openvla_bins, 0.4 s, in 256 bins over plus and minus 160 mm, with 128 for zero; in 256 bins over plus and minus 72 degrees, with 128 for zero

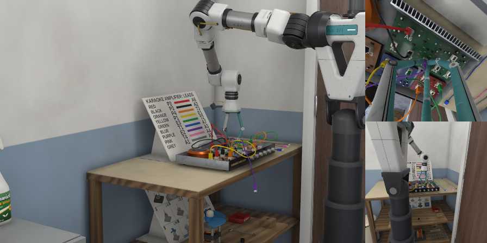R 215 101 2413, 0 99 15, 55 -13 83, 3, tips 0 -12 197, 4 4 198, -2 5 197. Base. Camera 1345, 0 -99 -15

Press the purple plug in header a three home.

128 123 127 128 128 128 4 128 107 136 154 144 143 104 144 142 128 128 128
